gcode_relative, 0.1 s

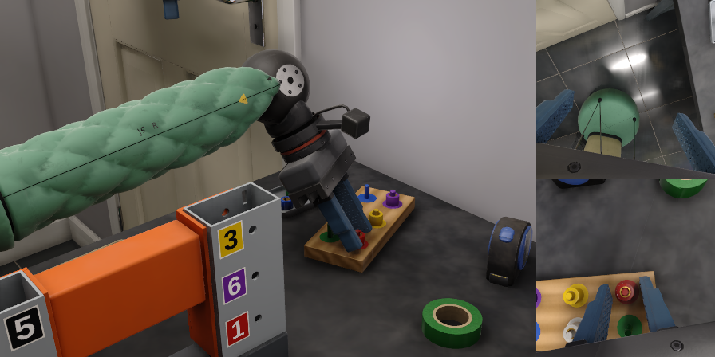R 860 -364 37, 44 -24 -86, -47 -88 0, 32. L 642 0 254, 0 0 -100, 0 -100 0, 110. Camera 706 -1126 507, 5 89 -45, 100 -8 -4

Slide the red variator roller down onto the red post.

T1 G91 G1 X-0.2 Y0.2 Z1.4 A0.0 B0.0 C0.0 S39.9
